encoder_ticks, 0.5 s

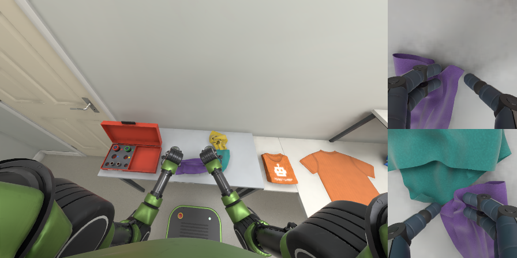R joints -29 -4 100 -26 -65 -138, 464 -57 25, 0 0 -100, -99 14 0, 31, tips 0 -25 145, 12 23 147, -12 23 147. L joints -17 -11 107 -23 -63 -142, 443 150 24, 0 -1 -100, 96 29 -1, 32, tips 0 25 145, 12 -24 146, -12 -23 147. Torso joints 685. Base. Camera 105 6 881, 59 5 -81, 8 -100 0
1718,2006,3183,1758,1311,474,31,0,-25,145,12,23,147,-12,23,147,1856,1919,3267,1785,1332,435,32,0,25,145,12,-24,146,-12,-23,147,685,0,0,2048

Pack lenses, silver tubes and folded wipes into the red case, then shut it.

1719,2006,3229,1767,1270,451,61,0,-43,146,12,41,147,-12,41,146,1856,1920,3307,1793,1295,418,61,0,43,146,12,-41,147,-12,-41,146,685,0,0,2048
